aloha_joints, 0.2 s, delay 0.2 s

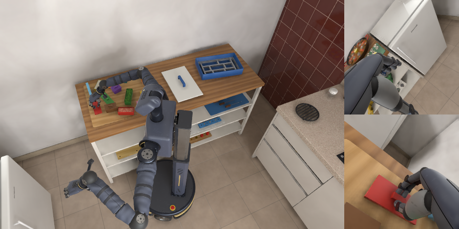R joints 73 61 -86 83 89 -42 -11, 613 -338 32, 0 0 -100, 87 50 0, 10, tips 15 36 123, 23 62 125, 7 62 124, -10 40 62, -21 39 56. L joints 94 97 -74 127 -102 78 -140, 417 414 242, 0 0 -100, -99 -15 0, 96, tips 15 12 123, 21 -106 124, 4 -106 125, -13 -107 122, -28 -104 102. Torso joints 702. Base. Camera -132 838 1572, 7 -60 -79, -99 -12 1
[1.641, 1.687, -1.288, 2.223, -1.777, 1.355, -2.441, 1.00, 0.015, 0.012, 0.123, 0.021, -0.106, 0.124, 0.004, -0.106, 0.125, -0.013, -0.107, 0.122, -0.028, -0.104, 0.102, 1.270, 1.056, -1.493, 1.447, 1.559, -0.727, -0.184, 0.11, 0.015, 0.036, 0.123, 0.023, 0.062, 0.125, 0.007, 0.062, 0.124, -0.010, 0.040, 0.062, -0.021, 0.039, 0.056, 0.702, 0.000, 0.000, 0.000]

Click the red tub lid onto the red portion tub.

[1.642, 1.687, -1.287, 2.223, -1.776, 1.356, -2.442, 1.00, 0.015, 0.012, 0.123, 0.021, -0.106, 0.124, 0.004, -0.106, 0.125, -0.013, -0.107, 0.122, -0.028, -0.104, 0.102, 1.395, 1.101, -1.499, 1.512, 1.606, -0.838, -0.183, 0.00, 0.018, 0.059, 0.113, 0.021, 0.049, 0.121, 0.005, 0.050, 0.119, -0.010, 0.040, 0.058, -0.020, 0.041, 0.053, 0.701, 0.000, 0.000, 0.000]
